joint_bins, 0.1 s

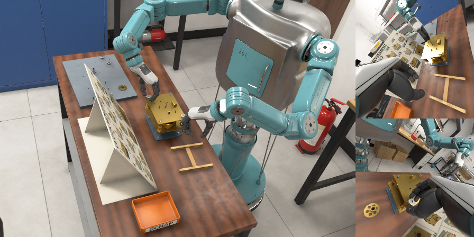R joints 86 39 -86 72 122 -72 -75, 520 -172 972, -1 5 -100, -18 98 5, 21, tips 15 29 124, 24 65 125, 6 65 125. L joints 66 25 -38 84 71 -87 -25, 559 123 1031, 0 0 -100, -42 91 0, 33, tips 16 -23 124, 21 -71 126, 4 -71 126. Torso joints 328. Base. Camera 1267 646 1892, -55 -48 -68, -73 67 12

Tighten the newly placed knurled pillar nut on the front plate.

129 110 129 100 126 99 91 56 128 128 128 128 128 128 128 128 128 128 128 128 128 128 128 128 90 128 128 128 128 128 128 128 128 128 128 128 128 128
